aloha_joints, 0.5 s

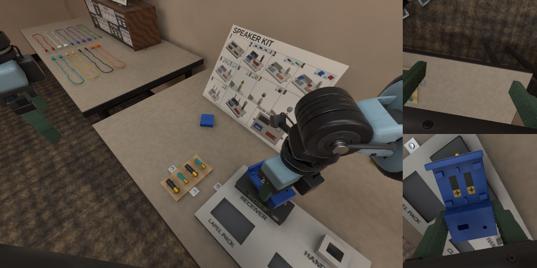R joints 126 39 -95 128 -87 86 56, 388 -133 115, 0 0 -100, 53 -85 0, 56. L joints 144 71 -93 116 106 -104 6, 420 360 240, -1 0 -100, 66 75 -1, 110. Torso joints 364. Base. Camera 207 10 482, 66 9 -75, 13 -99 0
[2.507, 1.238, -1.622, 2.026, 1.850, -1.815, 0.098, 1.00, 2.204, 0.681, -1.654, 2.225, -1.517, 1.509, 0.978, 0.51, 0.364, 0.000, 0.000, 0.000]

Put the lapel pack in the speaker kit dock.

[2.504, 1.239, -1.624, 2.028, 1.849, -1.812, 0.099, 1.00, 2.100, 0.443, -1.738, 2.285, -1.672, 1.441, 0.962, 0.41, 0.365, 0.000, 0.000, 0.000]
